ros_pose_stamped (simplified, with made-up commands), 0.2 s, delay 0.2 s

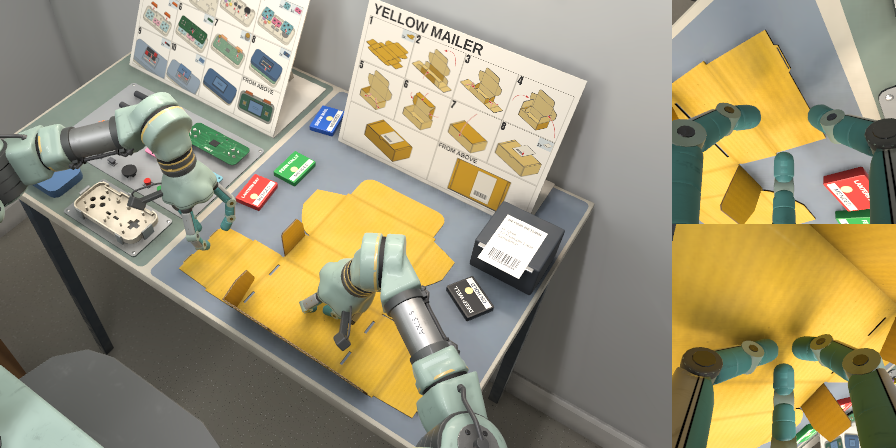R 530 -42 21, 1 47 -88, -1 88 47, 15, tips 0 -14 145, 14 8 147, -14 8 147. L 525 204 48, 0 -22 -97, 0 97 -22, 44, tips 0 30 147, 26 -15 147, -26 -15 147. Base. Camera 24 -425 1015, 52 36 -78, 57 -82 0
right_pose: {position: {x: 0.5303, y: -0.0416, z: 0.0214}, orientation: {x: -0.005, y: 0.970, z: 0.243, w: 0.005}}
right_gripper: {position: 0.0148}
right_thumb: {thumb_x: 0.0000, thumb_y: -0.0141, thumb_z: 0.1451}
right_index: {index_x: 0.0141, index_y: 0.0082, index_z: 0.1465}
right_middle: {middle_x: -0.0138, middle_y: 0.0078, middle_z: 0.1467}
left_pose: {position: {x: 0.5249, y: 0.2038, z: 0.0479}, orientation: {x: 0.001, y: 0.994, z: -0.113, w: 0.001}}
left_gripper: {position: 0.0438}
left_thumb: {thumb_x: 0.0000, thumb_y: 0.0301, thumb_z: 0.1470}
left_index: {index_x: 0.0256, index_y: -0.0148, index_z: 0.1465}
left_middle: {middle_x: -0.0260, middle_y: -0.0150, middle_z: 0.1469}
base: {forward: 0.0000, left: 0.0000, turn_left: 0.000}

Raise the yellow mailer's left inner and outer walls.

right_pose: {position: {x: 0.5290, y: -0.0410, z: 0.0101}, orientation: {x: -0.004, y: 0.970, z: 0.242, w: 0.002}}
right_gripper: {position: 0.0292}
right_thumb: {thumb_x: 0.0000, thumb_y: -0.0360, thumb_z: 0.1523}
right_index: {index_x: 0.0139, index_y: 0.0082, index_z: 0.1465}
right_middle: {middle_x: -0.0138, middle_y: 0.0077, middle_z: 0.1467}
left_pose: {position: {x: 0.5253, y: 0.2013, z: 0.0165}, orientation: {x: 0.001, y: 0.994, z: -0.113, w: 0.000}}
left_gripper: {position: 0.0440}
left_thumb: {thumb_x: 0.0000, thumb_y: 0.0299, thumb_z: 0.1474}
left_index: {index_x: 0.0256, index_y: -0.0147, index_z: 0.1464}
left_middle: {middle_x: -0.0256, middle_y: -0.0154, middle_z: 0.1469}
